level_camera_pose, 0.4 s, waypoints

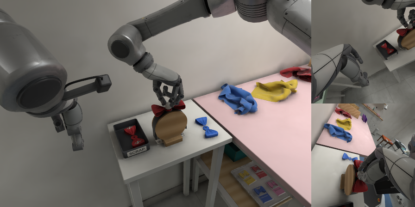R 17 350 525, 1 100 1, 100 -1 -10, 8, tips 16 36 134, 26 57 135, 7 62 136, -11 47 60. L -191 283 307, 0 100 0, 41 0 -91, 19, tips 16 -26 122, 17 -75 123, 7 -47 80, -11 -43 71. Base. Camera 520, -4 56 83, 100 7 0
R504588381501600501600499490008t500500500i500500500m500500500r500500500 L452571327500600500541500409019t500500500i500500500m500500500r500500500 B500500500

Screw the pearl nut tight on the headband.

R504588381500600500555500417000t500514495i499495498m499487494r500499500
